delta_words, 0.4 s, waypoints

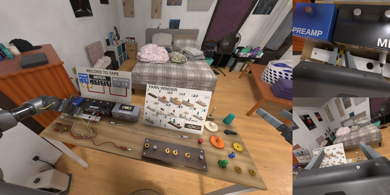R 471 291 243, -11 7 99, 98 18 10, 110. L -529 614 535, -12 84 54, 94 26 -20, 23. Base. Camera 1439, 0 66 75, 100 0 0

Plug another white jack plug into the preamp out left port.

R right 1 tipaway 0 L left 3 up 33 near 18 tipaway 1 ccw 9 tipright 2 B500500500
